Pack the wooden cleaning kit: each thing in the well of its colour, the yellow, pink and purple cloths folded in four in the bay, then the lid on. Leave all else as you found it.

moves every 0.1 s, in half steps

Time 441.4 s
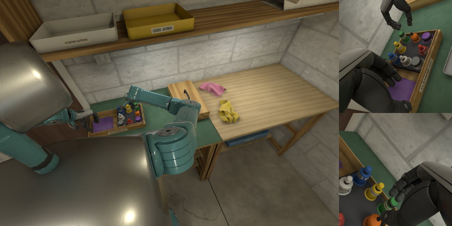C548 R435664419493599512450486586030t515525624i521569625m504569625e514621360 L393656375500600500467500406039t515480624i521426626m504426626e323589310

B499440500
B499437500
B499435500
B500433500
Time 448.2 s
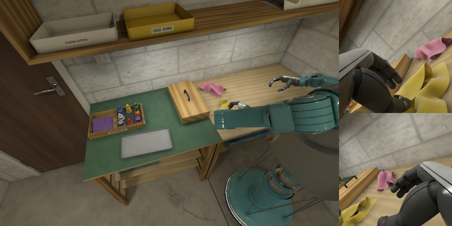C548 R665666448415534460457500590050t515515624i521579625m504579626e755635388 L593684416465582545550558436030t515476624i521431625m504431625e556637360

L495514503e498514483
L495518505e500512484
L495518505
L495518505
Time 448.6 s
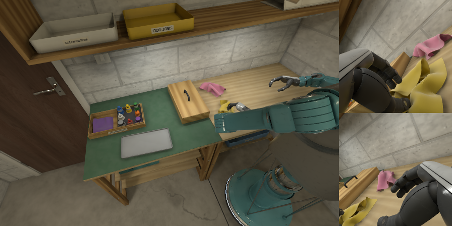C548 R665666448415534460457500590050t515515624i521579625m504579626e755634388 L592688417464582545550558435030t515476624i521431625m504431625e556639357

L494516509
L491512510
L491508512
L490504514m500501500
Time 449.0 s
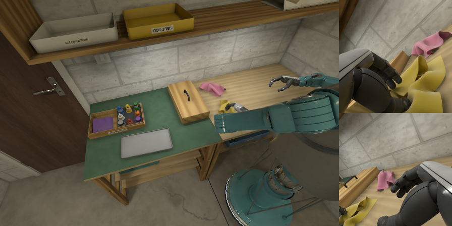C548 R665666448415534460457500590050t515515624i521579625m504579626e755635388 L590690420465582545550558435030t515476624i521431625m504431625e556639357

L490502514t500494499i500504499m500502499
L491502512t501489498i500507499m500504499
L493502512t501486497i500509498m500505499
L493500512m500504499
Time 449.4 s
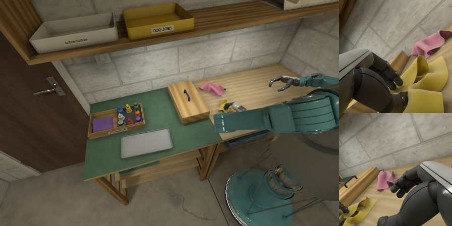C548 R665666448415534460457500590050t515515624i521579625m504579626e755635388 L588690422464582545550558435013t516465622i521438624m504435624e556639357

L495500511t500496499
L495500511t500498500m500502500
L495498509t500492498i500506499m500504499
L496494507t501487495i499509497m500506498
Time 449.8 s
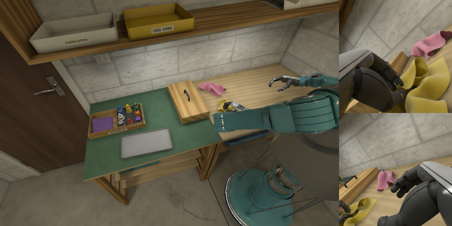C548 R665666448415534460457500590050t515515624i521579625m504579626e755635388 L587690424465582545550558435003t516458621i521443623m504439624e555638358

L499492504t501487495i499509497m500506498
L502492501t501491497i500507498
Lt501493498i500506498m500502500
L501498498t501496499i500506499m500501501
